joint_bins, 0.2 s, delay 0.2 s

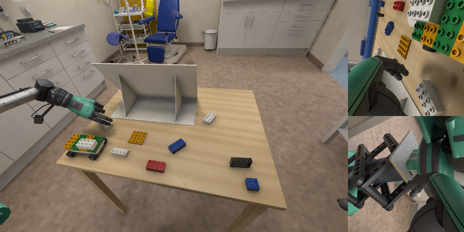R joints 52 62 -22 133 135 -107 -106, 270 -160 240, 5 47 -88, -99 11 0, 76, tips 15 1 124, 24 92 125, 6 92 125, -10 40 66, -21 39 60. L joints 81 78 -87 58 145 -77 -145, 504 523 58, 51 -10 -86, 17 99 -1, 79, tips 15 0 125, 24 -94 125, 6 -94 125, -10 -40 66, -22 -39 59. Torso joints 180. Base. Head 20 32. Camera 175 31 489, 68 29 -68, 33 -94 -7

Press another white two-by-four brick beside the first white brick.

128 128 128 128 128 128 128 202 128 128 128 128 128 128 128 128 128 128 128 128 128 128 128 128 126 128 125 128 126 127 213 128 128 128 128 128 128 128 128 128 128 128 128 128 128 128 128 128 128 128 128 128
